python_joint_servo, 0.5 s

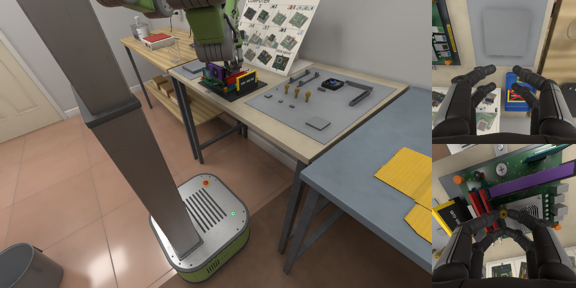R joints -44 6 20 83 127 139 97, 390 98 872, 0 0 -100, 29 96 0, 10, tips 18 -13 145, 18 13 146, -18 6 144, -18 -5 144. L joints 28 -11 67 54 125 142 5, 460 398 952, 0 0 -100, 4 100 0, 28, tips 18 22 146, 18 -22 147, -18 -23 147, -18 22 146. Torso joints 777. Base. Camera -132 -549 1193, 37 65 -66, 80 -59 -13
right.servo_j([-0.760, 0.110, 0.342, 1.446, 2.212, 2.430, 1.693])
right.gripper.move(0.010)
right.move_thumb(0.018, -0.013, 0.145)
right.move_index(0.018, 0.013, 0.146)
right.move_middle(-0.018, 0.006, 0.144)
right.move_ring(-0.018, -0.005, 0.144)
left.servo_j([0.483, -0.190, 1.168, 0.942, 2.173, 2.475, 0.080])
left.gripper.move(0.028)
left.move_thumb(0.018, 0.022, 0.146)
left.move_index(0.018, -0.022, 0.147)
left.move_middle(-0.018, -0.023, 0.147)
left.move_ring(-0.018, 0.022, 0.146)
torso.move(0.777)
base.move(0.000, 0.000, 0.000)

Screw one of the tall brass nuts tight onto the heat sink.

right.servo_j([-0.764, 0.113, 0.354, 1.428, 2.215, 2.425, 1.589])
right.gripper.move(0.012)
right.move_thumb(0.018, -0.014, 0.145)
right.move_index(0.018, 0.014, 0.146)
right.move_middle(-0.018, 0.006, 0.145)
right.move_ring(-0.018, -0.006, 0.145)
left.servo_j([0.484, -0.189, 1.167, 0.941, 2.174, 2.474, 0.081])
left.move_index(0.018, -0.021, 0.147)
left.move_ring(-0.018, 0.023, 0.146)
